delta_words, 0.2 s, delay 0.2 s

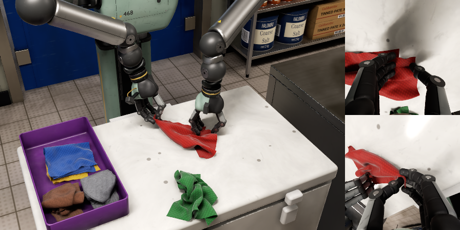R -57 885 1165, 34 93 -15, -84 37 39, 0, tips 0 -5 143, 23 3 144, 0 12 147, -23 3 145. L 113 907 1127, -4 100 2, 94 4 -33, 30, tips 0 25 145, 23 -23 147, 0 -23 147, -23 -23 147. Base. Camera 1780, 0 60 80, 100 0 0

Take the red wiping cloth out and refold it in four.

R right 0 tipaway 0t500506497i500500500m500492498r500500500 L down 5 open 1t500500500i500500500m500500500r500500500 B500500500
